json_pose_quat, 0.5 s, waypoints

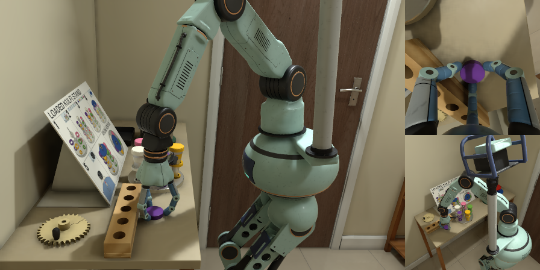R 380 301 815, 0 0 -100, -48 88 0, 45, tips 0 -30 146, 27 15 146, -26 15 147. Base. Camera 349 1044 1292, -10 -94 -33, -99 9 7
{"arm": {"position": [0.380, 0.301, 0.815], "rotation": [0.001, -0.248, 0.969, 0.002], "gripper": 0.045, "thumb": [0.000, -0.030, 0.146], "index": [0.027, 0.015, 0.146], "middle": [-0.026, 0.015, 0.147]}, "base": [0.000, 0.000, 0.000]}

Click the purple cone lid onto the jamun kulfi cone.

{"arm": {"gripper": 0.027, "thumb": [0.000, -0.020, 0.143], "index": [0.012, 0.007, 0.141], "middle": [-0.012, 0.007, 0.141]}}
